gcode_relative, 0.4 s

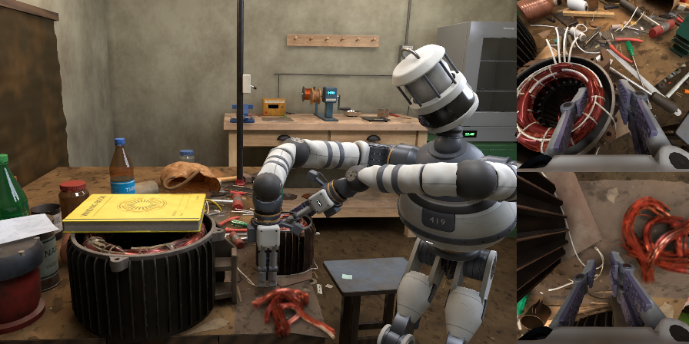R 552 -241 33, -2 -1 -100, 69 73 -2, 22. L 357 -308 116, 13 -77 -62, -98 -17 1, 48. Camera 1278 365 532, -73 -64 -24, -66 75 1

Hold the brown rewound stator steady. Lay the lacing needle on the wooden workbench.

T1 G91 G1 X1.2 Y-1.4 Z-12.5 A0.3 B0.2 C1.0 S22.1
T2 G91 G1 X0.0 Y0.0 Z0.0 A0.0 B0.0 C0.0 S39.9
